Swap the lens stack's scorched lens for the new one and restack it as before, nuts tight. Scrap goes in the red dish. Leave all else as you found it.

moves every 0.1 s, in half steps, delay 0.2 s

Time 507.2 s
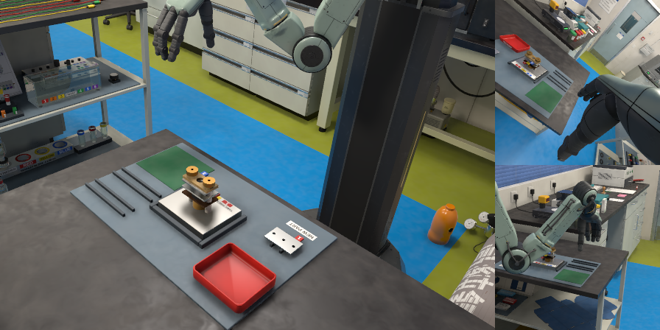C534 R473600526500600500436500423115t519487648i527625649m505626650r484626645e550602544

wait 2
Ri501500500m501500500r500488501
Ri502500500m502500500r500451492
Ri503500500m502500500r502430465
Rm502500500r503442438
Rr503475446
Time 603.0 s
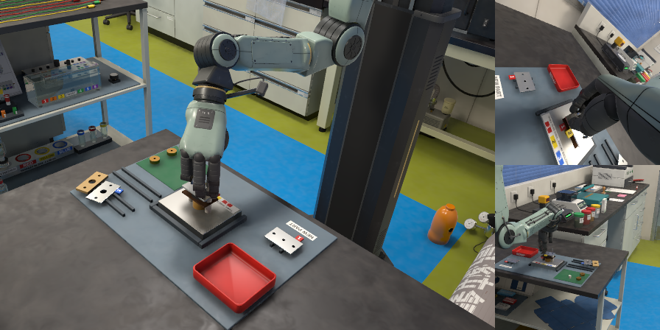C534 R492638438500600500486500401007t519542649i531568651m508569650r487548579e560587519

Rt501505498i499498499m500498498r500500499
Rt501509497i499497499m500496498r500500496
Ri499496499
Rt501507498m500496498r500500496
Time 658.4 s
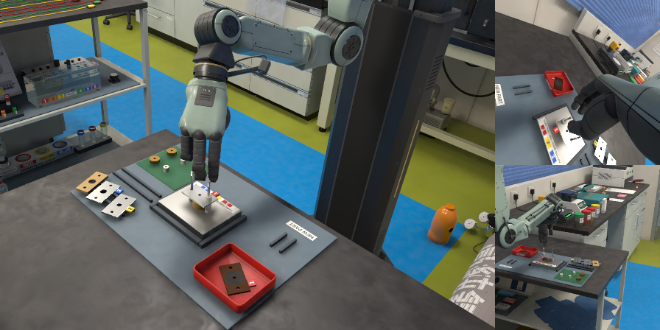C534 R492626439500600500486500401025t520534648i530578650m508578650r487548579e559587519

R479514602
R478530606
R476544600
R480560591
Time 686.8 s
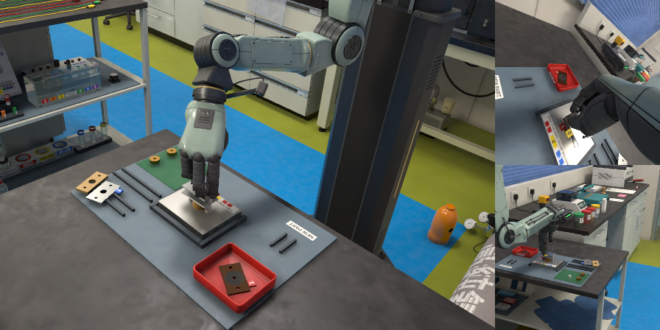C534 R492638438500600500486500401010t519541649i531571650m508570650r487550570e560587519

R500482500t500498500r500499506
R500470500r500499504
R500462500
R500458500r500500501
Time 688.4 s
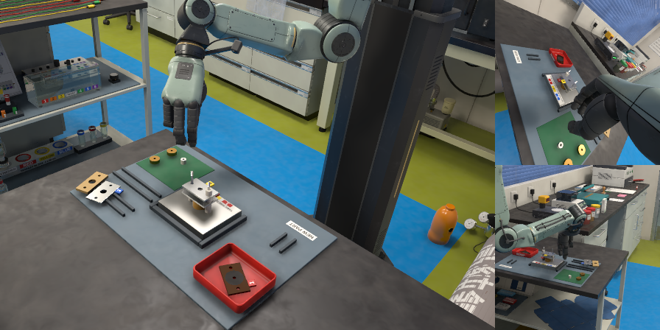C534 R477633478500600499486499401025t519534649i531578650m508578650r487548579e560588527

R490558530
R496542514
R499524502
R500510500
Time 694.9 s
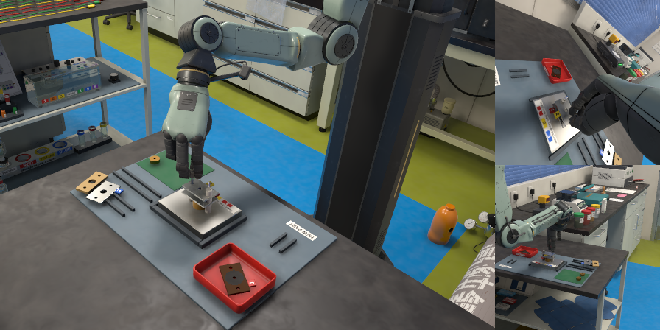C534 R483634446500600500486500401001t520545648i531562650m508566650r487551568e556586519

hold
R501508502
R500518500
R500520500
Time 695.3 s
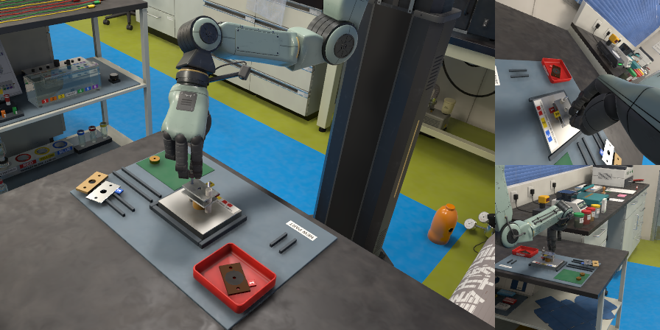C534 R483634446500600500486500401001t520545648i531562650m508566650r487551568e556586519

R500516500
R500510500
Rt498506498
hold
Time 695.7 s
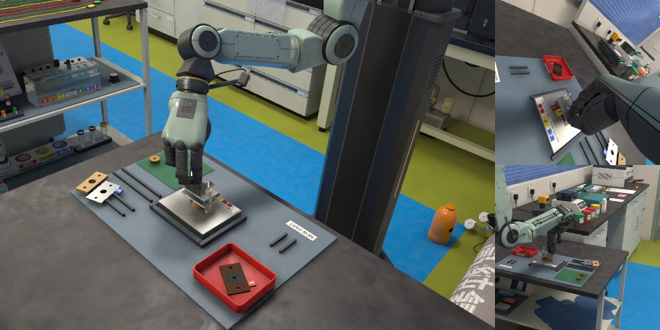C534 R483638446500600500486500401001t520545648i531562650m508566650r487551568e556586519

hold
Rt500503499i499499500m500497499
R500502500t501500500i500501500m500499500
Rm500501500
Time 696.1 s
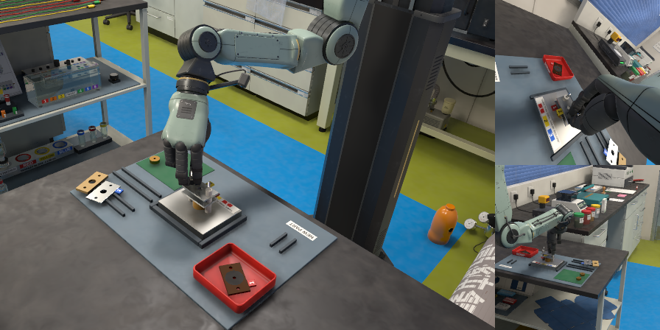C534 R483638446500600500486500401001t519544648i531562650m508566650r487551568e556586520

R501500502t500499500i500501500
Ri500501500m500501500
Rt500499500i500502500m500502500
Rt500495500i500506500m500506500r500500501
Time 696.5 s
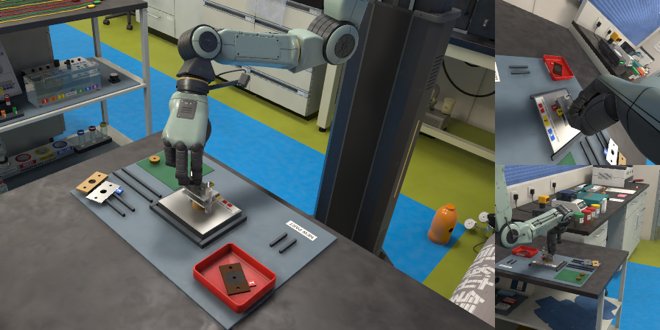C534 R483638446500600500486500401003t520543648i531563650m508568650r487551568e556586520

R500498500t500491500i500514499m500510499r500498505
R499492498t500489500i500520499m500513499r500499506
R499482498t500488501m500511500r500499506
R500470500t500488500i500511500m501509500r500499506
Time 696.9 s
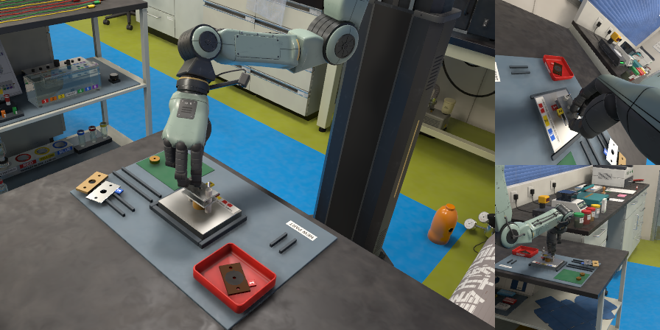C534 R483638446500600500486500401015t519538648i531570650m508574650r487551569e556586520

R501462502t500488500i500508501m501508500r500498505
R500458500t500489500i500508501m500509500r500499504
R494458500t500489500i500509500m500510500
R464466504500504500500t500489500i500510500m500511500
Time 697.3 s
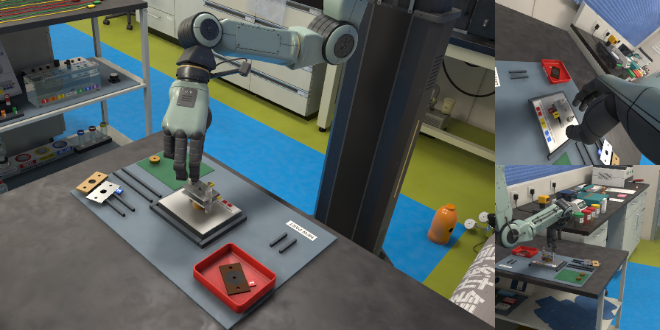C534 R483631446500600500486500401048t519522649i531589650m508589649r487548578e556586519

R430476509500510500500t500489500i500511500m500511500
R404492512499516498500t500492500i500509500m500509500
R389510512499518498500t500496500
R385526513500518500500t500499500
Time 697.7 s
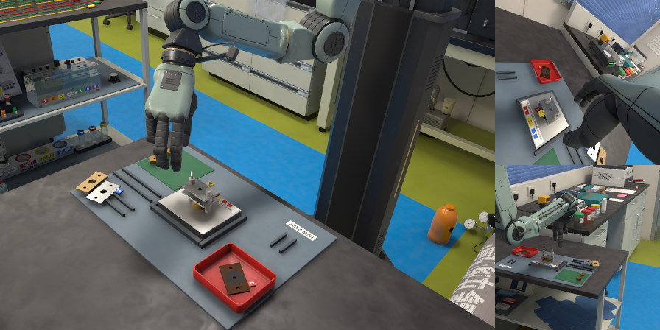C534 R472624447500600500481500402076t519508649i531603650m508603650r487548579e550585517

R390538514501516502500t500501500
R404548512501514502500
R418556511499512504500
R434562510499510504500
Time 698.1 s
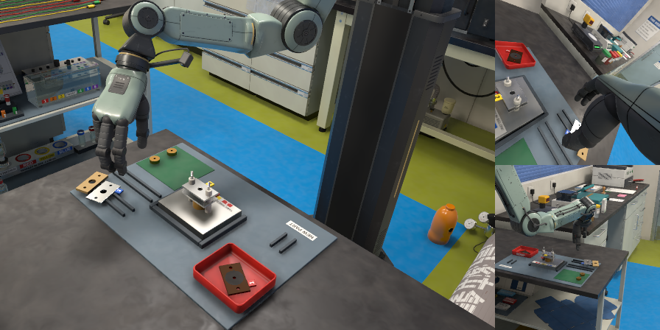C534 R448631450501600500468500405081t519506649i531606650m508606649r487548579e533578513

R454566507501508502500
R474558503501506502500
R492542500
R500524500
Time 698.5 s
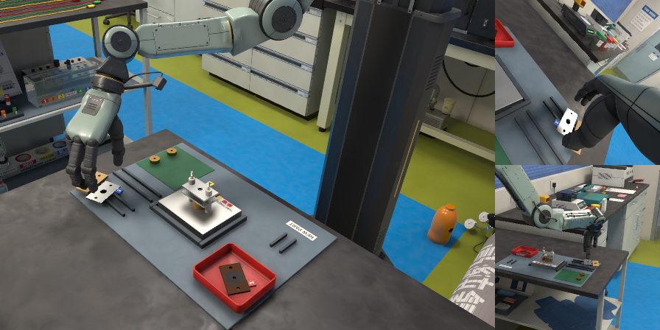C534 R436643452502600500462500407080t519506649i531606650m508606649r487548579e521571511

hold
hold
hold
R500504500i500499500
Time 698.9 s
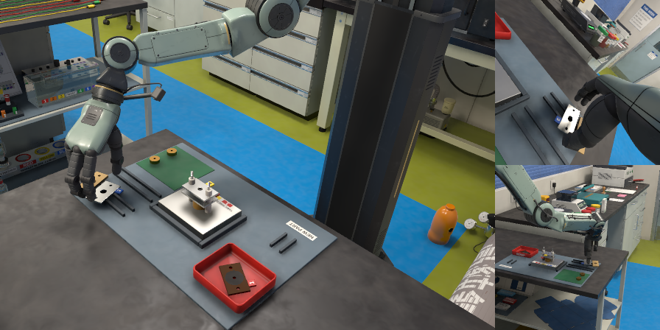C534 R434649452500600500461500408080t519506649i531606650m508606649r487548580e519570510

R501518498t500504500i500495500m500496500
R501530498t500505500i500494500m500495500
R502526499i500494500m500495500
R500516500t500504500i500494500m500495500
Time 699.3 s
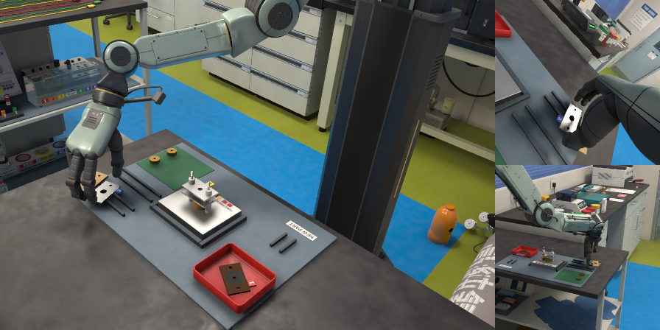C534 R434652452500600500461500408076t519508649i531603650m508604649r487548580e519570510

R500508500t500504500i500495500m500495500
Rt500504500i500495500m500495500
Rt500499500i499500500m500495500
Rt500503500i499499500m500499500
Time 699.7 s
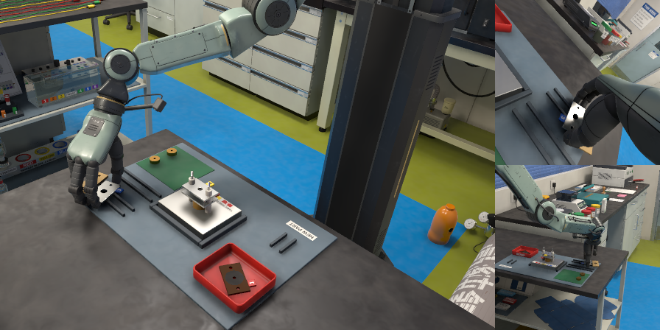C534 R435655452500600500461500408066t519512649i531597650m508598650r487548580e517568509

Rt501509500i499497500m500498500r500500498
Rt501515499i500494500m500497499r500500496
Rm500495499
Rt500513499i500492500m500493499r500500496
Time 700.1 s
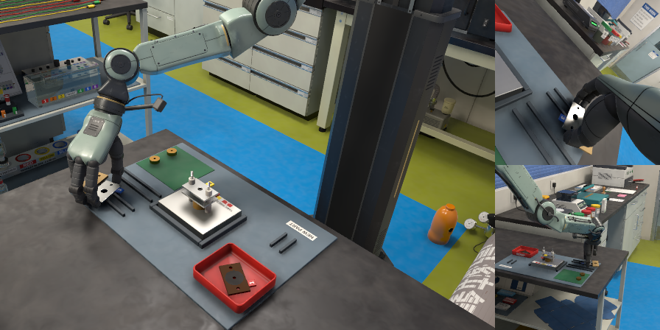C534 R435655452500600500461500408065t519512649i530596650m508597650r487549579e517568509

Ri499491499r500500497
R500498500r500500497
R500488500t501513499i499492499r500501497
R500474500
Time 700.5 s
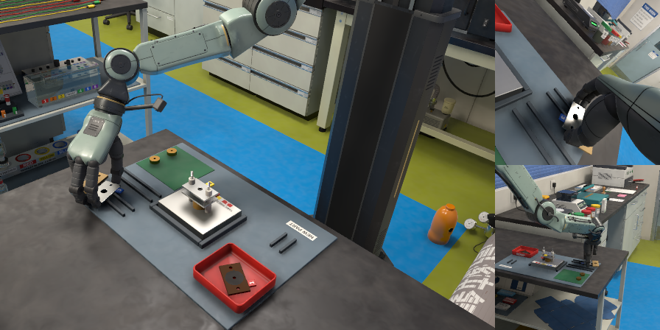C534 R435655452500600500461500408063t519514649i531596650m508596650r487549573e517568509

R510450497500494500500r500501497
R524430495500486500500
R542422493500472500500r500501497
R561428487500460500500
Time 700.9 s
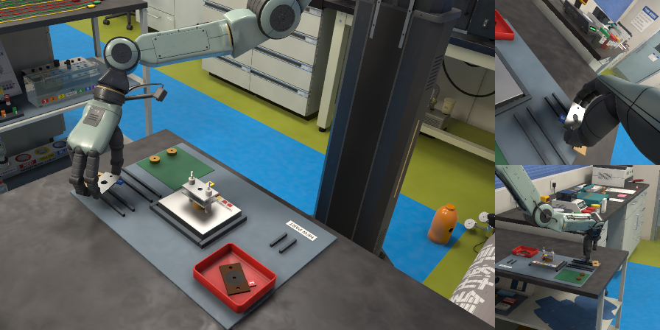C534 R436647451500600500464500407063t519514649i531595650m508596650r487550570e520570510

R572440484502452499500
R580452482501446498500
R584460483499444498500
R586468482501444498500
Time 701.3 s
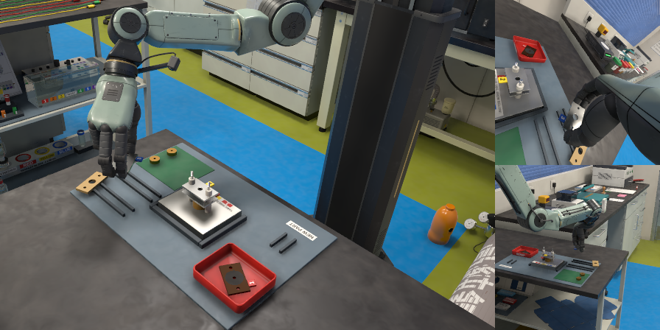C534 R449632449499600500494500400063t519514649i531595650m508596650r487551568e526574511

R588474482501442498500
R588480482501440496500
R588488482501442496500
R584496481499444498500
